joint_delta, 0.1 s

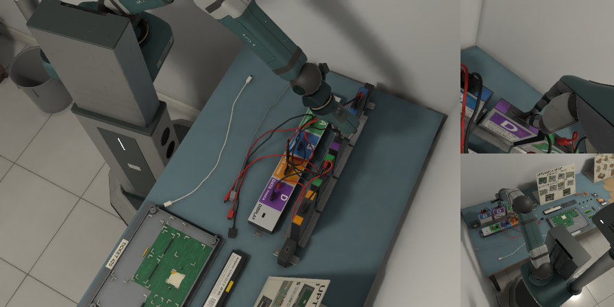R joints 99 42 88 14 5, -22 -651 182, 6 3 -100, -23 -97 -4, 0, tips 14 39 124, 16 55 126, 7 45 63. Torso joints 686. Base. Camera -722 -698 1431, 39 22 -89, 35 -93 -7

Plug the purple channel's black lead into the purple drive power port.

R500500501500500501t504528487i506471485m500500500 B500500500
